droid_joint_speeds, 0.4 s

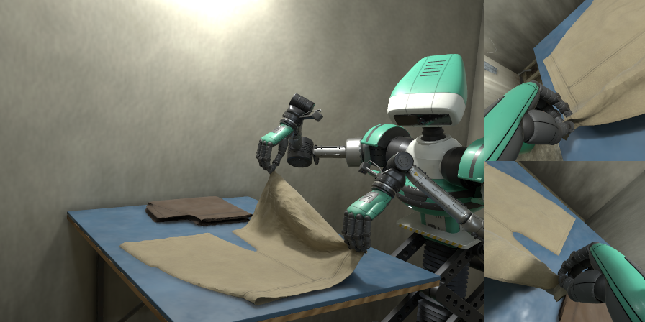R joints 91 52 -45 113 -116 100 -136, 552 -208 1000, -1 0 -100, 100 4 -1, 0, tips 18 57 119, 21 66 125, 4 58 124, -12 60 121, -27 62 110. L joints 62 41 -29 113 41 -98 37, 578 204 886, -2 0 -100, -100 1 2, 0, tips 17 -42 125, 23 -60 125, 2 -55 125, -12 -51 121, -27 -53 109. Torso joints 137. Base. Camera 1463 1118 1270, -51 -85 -15, -86 51 5

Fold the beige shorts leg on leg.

[0.12, -0.15, -0.05, -0.27, -0.05, 0.00, -0.12, 1.00, 0.000, 0.000, 0.000, 0.000, 0.000, 0.000, 0.000, 0.000, 0.000, 0.000, 0.000, 0.000, 0.000, 0.000, 0.000, 0.06, -0.03, -0.01, -0.06, 0.00, -0.02, -0.02, 1.00, 0.000, 0.000, 0.000, 0.000, 0.000, 0.000, 0.000, 0.000, 0.000, 0.000, 0.000, 0.000, 0.000, 0.000, 0.000, 0.000, 0.000, 0.000, 0.000]
